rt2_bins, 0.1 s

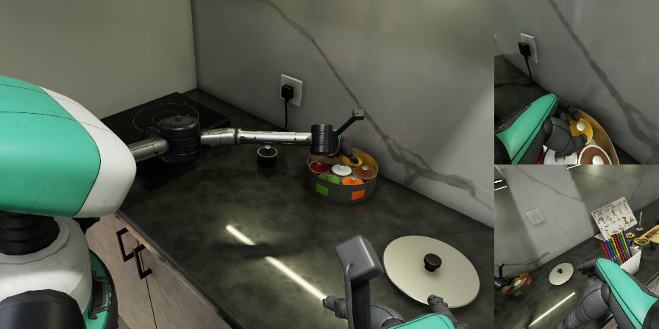R 454 -220 1170, 22 77 -59, 95 -31 -5, 96, tips 15 -12 123, 21 106 124, 4 106 125, -13 107 122, -28 104 102. L 783 353 941, 67 -6 -74, -11 -99 -2, 16, tips 15 -25 125, 15 -69 126, 7 -43 73, -10 -42 64, -22 -40 58. Base. Camera 223 -429 1552, 25 78 -58, 95 -30 1

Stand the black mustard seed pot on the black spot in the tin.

0 128 128 128 128 128 128 0 128 128 128 128 128 128 128 128 128 128 128 128 128 128 128 122 132 137 129 131 121 195 128 129 128 128 128 128 128 128 128 128 129 128 128 128 128 128 128 128
